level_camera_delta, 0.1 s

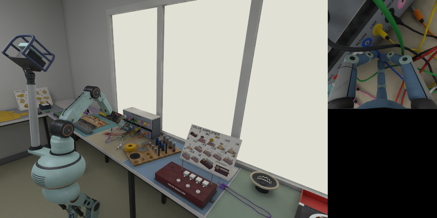R -354 804 1735, 60 73 31, -33 58 -74, 10, tips 0 -22 147, 7 -1 141, -9 1 143. Base. Camera 857, 1 31 95, 100 -2 0

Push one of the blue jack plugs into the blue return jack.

R501500502500500500496t500501500i487499493m514498492 B500500500
